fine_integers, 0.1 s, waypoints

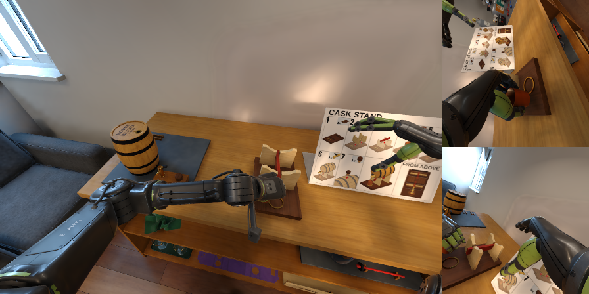R 468 -372 264, 35 53 -77, 68 42 60, 96, tips 15 -12 123, 21 105 124, 4 106 125, -12 107 122, -28 103 103. L 436 -135 78, 49 -1 -87, -17 98 -11, 39, tips 15 -17 125, 20 -71 126, 4 -71 125, -12 -65 122, -27 -89 109. Base. Head 2 41. Camera 107 1 571, 75 3 -66, 4 -100 0
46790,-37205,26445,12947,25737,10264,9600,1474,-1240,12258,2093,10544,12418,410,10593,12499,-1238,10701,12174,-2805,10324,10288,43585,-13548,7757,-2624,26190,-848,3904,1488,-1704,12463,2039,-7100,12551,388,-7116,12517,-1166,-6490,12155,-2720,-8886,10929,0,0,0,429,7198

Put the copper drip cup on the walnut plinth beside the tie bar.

45893,-38656,27334,13834,25316,10933,9600,1478,-1254,12253,2087,10539,12420,416,10611,12497,-1231,10674,12174,-2824,10488,10260,43606,-16133,7180,-3156,26256,-714,2477,1440,-3269,12227,2080,-6276,12337,416,-6526,12351,-1149,-6430,12139,-2735,-9016,10900,-14,-16,-1,425,7199
